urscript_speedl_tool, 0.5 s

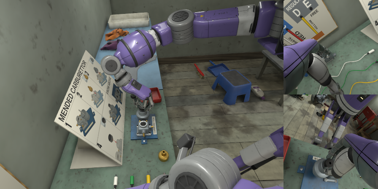R -27 523 531, 0 100 -1, 95 0 -30, 20, tips 16 27 124, 23 63 125, 6 63 125, -10 43 56. L -40 422 110, 0 100 0, 100 0 2, 96, tips 15 12 123, 21 -106 124, 4 -106 125, -13 -107 122. Camera 623, -4 65 76, 100 6 0

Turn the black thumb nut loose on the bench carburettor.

speedl(in_tool([-0.001, 0.000, -0.002, -0.01, -0.01, -1.07]), a=5) # right
rq_move(240) # right
set_thumb([0.000, 0.000, 0.000]) # right
set_index([0.000, 0.000, 0.000]) # right
set_middle([0.000, 0.000, 0.000]) # right
set_ring([0.000, 0.000, 0.000]) # right
speedl(in_tool([0.000, 0.000, 0.000, 0.00, 0.00, 0.00]), a=5) # left
rq_move(0) # left
set_thumb([0.000, 0.000, 0.000]) # left
set_index([0.000, 0.000, 0.000]) # left
set_middle([0.000, 0.000, 0.000]) # left
set_ring([0.000, 0.000, 0.000]) # left
